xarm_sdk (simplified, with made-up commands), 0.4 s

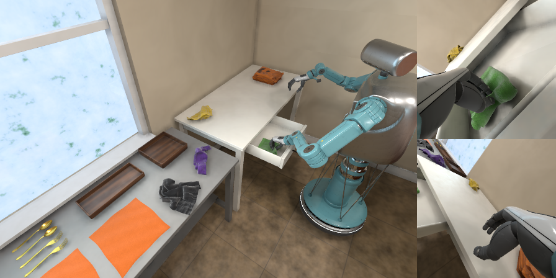R 560 -243 941, 22 11 -97, 87 43 24, 44, tips 15 17 124, 21 76 125, 4 77 126. L 471 211 722, 15 -1 -99, -98 11 -15, 1, tips 17 -41 123, 21 -59 126, 4 -56 124. Base. Camera 130 1331 1759, 49 -58 -65, -79 -61 -4
right.set_servo_cartesian([560.4, -242.8, 940.7, 165.9, 0.1, 116.1])
right.set_gripper_position(390)
right.move_thumb(14.8, 17.2, 124.3)
right.move_index(21.2, 76.1, 125.5)
right.move_middle(4.1, 76.6, 125.8)
left.set_servo_cartesian([471.2, 211.3, 722.2, -171.2, 0.2, -96.6])
left.set_gripper_position(10)
left.move_thumb(17.4, -41.4, 122.8)
left.move_index(21.3, -58.8, 125.7)
left.move_middle(4.2, -56.2, 124.3)
base.move(0.0, 0.0, 0.0)

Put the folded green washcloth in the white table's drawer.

right.set_servo_cartesian([560.9, -242.8, 940.6, 165.9, 0.1, 116.1])
right.set_gripper_position(393)
right.move_thumb(14.9, 17.0, 124.3)
right.move_middle(4.1, 76.6, 125.7)
left.set_servo_cartesian([471.9, 210.5, 720.8, -172.0, 0.2, -96.5])
left.set_gripper_position(82)
left.move_thumb(14.4, -33.8, 124.0)
left.move_index(21.4, -58.6, 124.8)
left.move_middle(4.0, -59.3, 125.4)
base.move(0.2, 0.0, 0.0)
